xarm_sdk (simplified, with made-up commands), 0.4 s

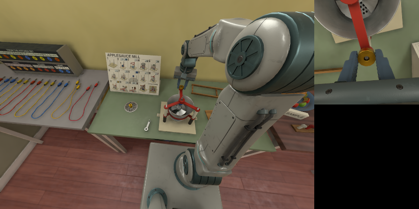R 470 66 200, 0 0 -100, 13 99 0, 28. Base. Camera -4 159 651, 58 7 -81, 12 -99 0
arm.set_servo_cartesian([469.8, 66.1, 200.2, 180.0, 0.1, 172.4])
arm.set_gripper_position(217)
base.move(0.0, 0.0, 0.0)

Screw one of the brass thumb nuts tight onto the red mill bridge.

arm.set_servo_cartesian([470.1, 66.0, 200.1, 180.0, 0.1, 131.5])
arm.set_gripper_position(110)
base.move(0.1, 0.0, 0.0)
